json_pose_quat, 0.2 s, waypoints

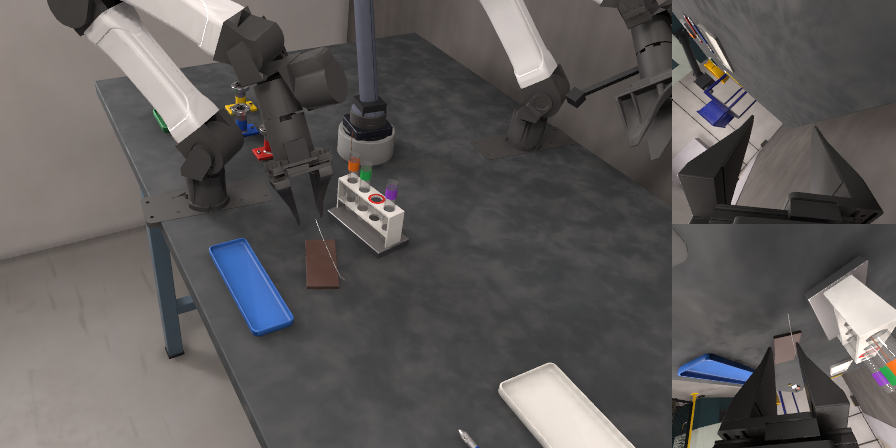R 194 -181 40, 51 12 -85, 9 98 20, 31. L 287 333 117, 79 -25 -56, -9 85 -52, 75. Camera 903 -455 614, -72 33 -61, 37 93 5
{"right": {"position": [0.194, -0.181, 0.040], "rotation": [0.262, 0.069, 0.959, 0.084], "gripper": 0.031}, "left": {"position": [0.287, 0.333, 0.117], "rotation": [0.414, -0.159, 0.869, -0.221], "gripper": 0.075}}

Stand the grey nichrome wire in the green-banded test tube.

{"right": {"position": [0.196, -0.171, 0.038], "rotation": [0.268, 0.076, 0.955, 0.099], "gripper": 0.020}}
